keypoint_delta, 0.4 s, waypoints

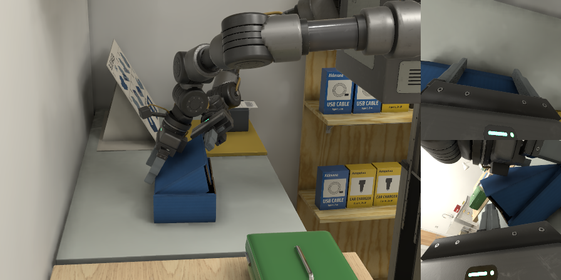R 3 522 1438, -7 13 -99, -78 61 14, 0. L -142 567 1377, -47 88 -3, -6 0 100, 100. Camera 1515, 0 33 94, 100 -1 0

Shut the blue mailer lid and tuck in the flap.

R499507500499501500499501501 L514509501472482498471481498
